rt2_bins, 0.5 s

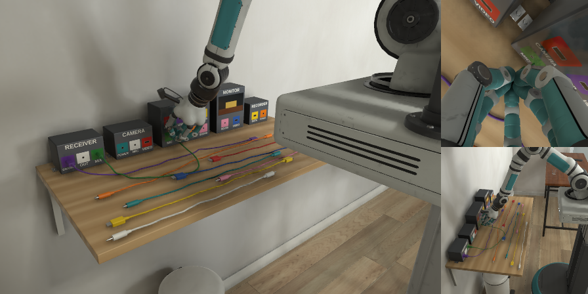R 686 66 975, 56 13 -82, -3 -98 -18, 8, tips 0 -12 146, 9 -1 145, 1 9 147, -12 10 148, -11 -5 147. Base. Camera -161 588 1336, 71 -59 -38, -63 -77 1

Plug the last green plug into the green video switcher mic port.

0 128 128 128 128 128 128 255 128 128 128 129 128 128 128 128 128 127 128 128 127 129 128 128 128 128
